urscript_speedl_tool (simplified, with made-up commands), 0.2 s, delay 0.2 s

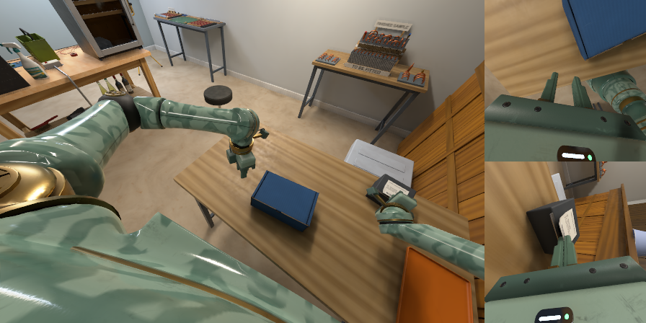R 573 564 272, 66 46 59, 34 -89 31, 0. L -2 471 335, 0 100 0, 36 0 -93, 28. Base. Camera 662, 0 78 63, 100 0 0

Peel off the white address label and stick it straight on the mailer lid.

right: speedl(in_tool([0.001, 0.089, -0.050, -0.19, 0.00, -0.01]), a=5)
right: rq_move(255)
left: speedl(in_tool([0.000, 0.000, 0.000, 0.00, 0.00, 0.00]), a=5)
left: rq_move(189)
set_base([0.000, 0.000, 0.00])
